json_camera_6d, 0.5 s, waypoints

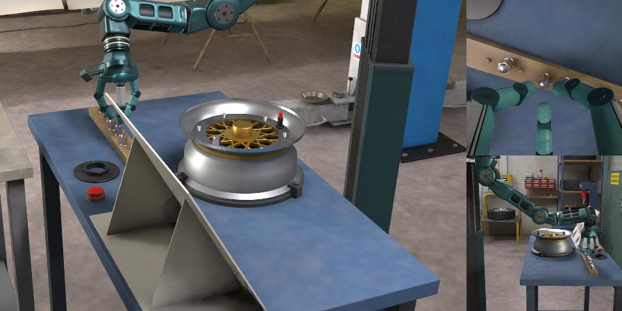R -275 -99 1869, -5 90 44, -25 -43 87, 23, tips 0 -20 152, 18 10 152, -17 10 153. Base. Camera 813, 4 -90 -44
{"arm": {"position": [-0.275, -0.099, 1.869], "rotation": [-0.967, 0.071, -0.245, -0.251, -0.435, 0.865], "gripper": 0.023, "thumb": [0.000, -0.020, 0.152], "index": [0.018, 0.010, 0.152], "middle": [-0.017, 0.010, 0.153]}, "base": [0.000, 0.000, 0.000]}

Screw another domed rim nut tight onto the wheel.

{"arm": {"position": [-0.277, -0.072, 1.881], "rotation": [-0.965, 0.074, -0.252, -0.259, -0.434, 0.863], "gripper": 0.024, "thumb": [0.000, -0.019, 0.153], "index": [0.017, 0.010, 0.152], "middle": [-0.017, 0.009, 0.152]}, "base": [0.000, 0.000, 0.000]}
